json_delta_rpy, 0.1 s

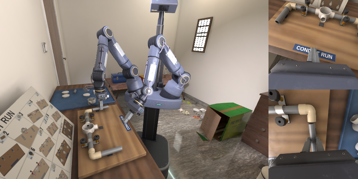R 356 -336 47, 0 0 -100, -77 -64 0, 19. L 444 -131 36, 51 -46 -73, -67 -74 1, 0. Base. Camera 1032 40 478, -91 -19 -36, -22 97 4

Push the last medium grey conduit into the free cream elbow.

{"right": {"position": {"x": 1.5, "y": -3.8, "z": -1.4}, "grip": 0.00}}
